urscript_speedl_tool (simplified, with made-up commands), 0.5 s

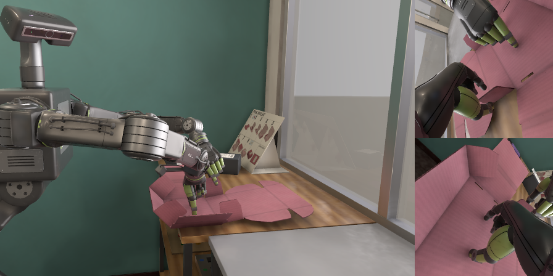R -39 427 1094, 14 99 2, -18 0 98, 46, tips 18 6 124, 15 90 125, 7 44 71, -10 40 63, -21 40 57. L 31 376 1239, 37 93 9, -25 1 97, 16, tips 15 -25 125, 15 -68 126, 6 -44 74, -10 -40 66, -22 -39 60. Base. Camera 444, 0 17 98, 100 -2 0

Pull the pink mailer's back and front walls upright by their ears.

right: speedl(in_tool([0.000, 0.000, 0.000, 0.00, 0.00, 0.00]), a=5)
right: rq_move(167)
right: set_thumb([0.002, 0.024, 0.000])
right: set_index([0.000, -0.025, 0.000])
right: set_middle([0.000, 0.000, -0.006])
right: set_ring([0.001, 0.002, -0.003])
right: set_little([-0.001, 0.002, -0.004])
left: speedl(in_tool([0.000, 0.000, 0.000, 0.00, 0.00, 0.00]), a=5)
left: rq_move(252)
left: set_thumb([0.000, -0.021, -0.001])
left: set_index([0.003, 0.023, 0.000])
left: set_middle([0.000, 0.000, 0.000])
left: set_ring([0.000, 0.000, 0.000])
left: set_little([0.000, 0.000, 0.000])
set_base([0.000, 0.000, 0.000])
